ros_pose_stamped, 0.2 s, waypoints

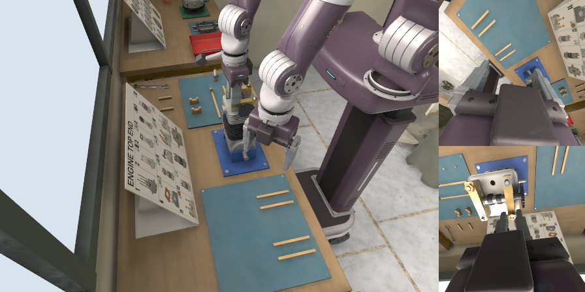R 422 32 273, 0 0 -100, -6 100 0, 20. L 398 269 282, 0 0 -100, 70 -72 0, 94. Base. Camera 587 657 787, -12 -65 -75, -98 21 -2
right_pose: {position: {x: 0.4217, y: 0.0324, z: 0.2734}, orientation: {x: 0.029, y: -1.000, z: 0.002, w: 0.002}}
right_gripper: {position: 0.0202}
left_pose: {position: {x: 0.3983, y: 0.2687, z: 0.2823}, orientation: {x: 0.927, y: 0.375, z: 0.001, w: 0.001}}
left_gripper: {position: 0.0940}
base: {forward: 0.0000, left: 0.0000, turn_left: 0.000}

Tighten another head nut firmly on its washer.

right_pose: {position: {x: 0.4221, y: 0.0325, z: 0.2726}, orientation: {x: 0.045, y: -0.999, z: 0.002, w: 0.001}}
left_pose: {position: {x: 0.3983, y: 0.2680, z: 0.2825}, orientation: {x: 0.928, y: 0.373, z: 0.002, w: 0.000}}
base: {forward: 0.0009, left: 0.0005, turn_left: 0.000}
